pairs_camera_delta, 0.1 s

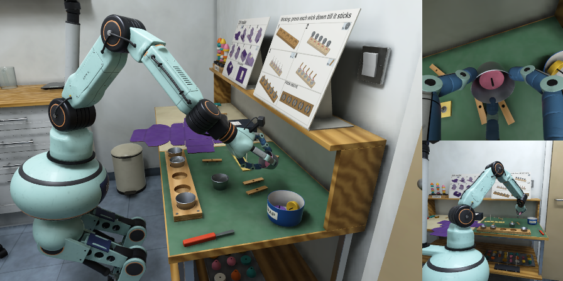R 170 58 867, 76 49 43, -27 84 -47, 50, tips 0 -32 146, 29 17 147, -29 17 146. Base. Camera 503, -1 -93 -38

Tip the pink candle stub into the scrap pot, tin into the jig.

position x=+29 y=+15 z=-50 rotation rx=+13.4 ry=+10.3 rz=+3.2 grip=-15 thumb thumb_x=+0 thumb_y=+8 thumb_z=-2 index index_x=-10 index_y=-6 index_z=-3 middle middle_x=+11 middle_y=-6 middle_z=-4 | base forward=+0 left=+0 turn_left=+0.0
